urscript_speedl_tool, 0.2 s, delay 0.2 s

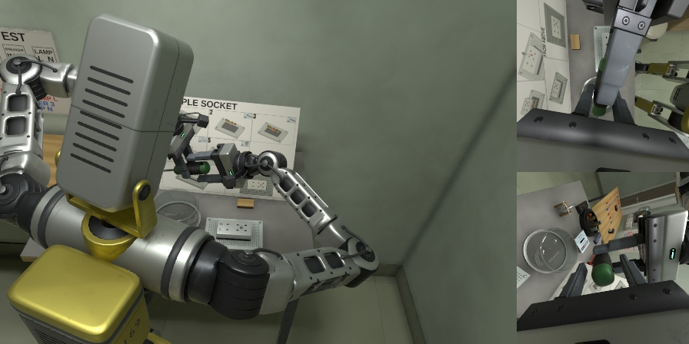R -102 695 753, -89 38 27, -37 -93 10, 60. L -125 705 759, 31 95 -7, -27 1 -96, 32. Base. Camera 925, 6 68 73, 100 -8 0

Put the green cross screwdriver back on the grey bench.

speedl(in_tool([0.004, -0.015, -0.202, 0.00, 0.00, 0.00]), a=5) # right
rq_move(116) # right
speedl(in_tool([0.000, 0.000, 0.000, 0.00, 0.00, 0.00]), a=5) # left
rq_move(255) # left
set_base([0.000, 0.000, 0.00])
